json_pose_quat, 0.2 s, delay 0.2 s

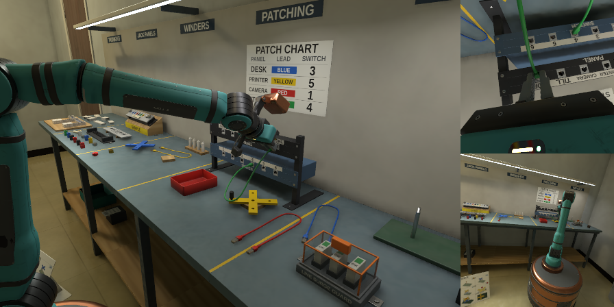R 382 -687 1018, 64 -46 -61, 59 81 0, 12. Base. Camera -508 -620 1284, 95 7 -31, 7 -100 0
{"arm": {"position": [0.382, -0.687, 1.018], "rotation": [0.419, 0.277, 0.854, -0.135], "gripper": 0.012}, "base": [0.000, 0.000, 0.000]}

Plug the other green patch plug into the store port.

{"arm": {"position": [0.385, -0.690, 1.015], "rotation": [0.392, 0.304, 0.857, -0.138], "gripper": 0.000}}
